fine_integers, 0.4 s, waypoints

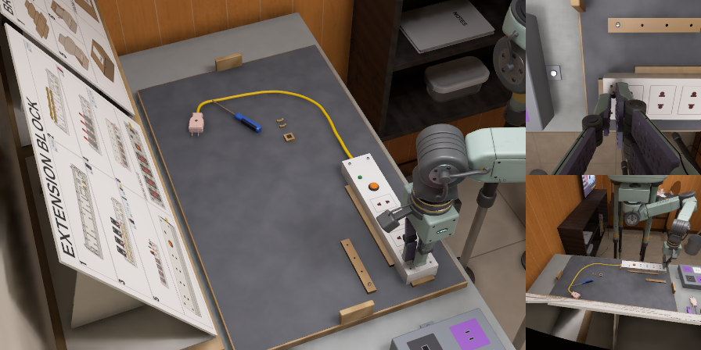R 546 250 84, 0 0 -100, 6 -100 0, 4. Base. Camera 972 861 1124, -17 -63 -76, -96 28 -2
54573,24997,8385,-31403,-900,22,436,0,0,0

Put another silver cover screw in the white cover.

54839,25200,8213,-31398,-901,24,1,3,1,1
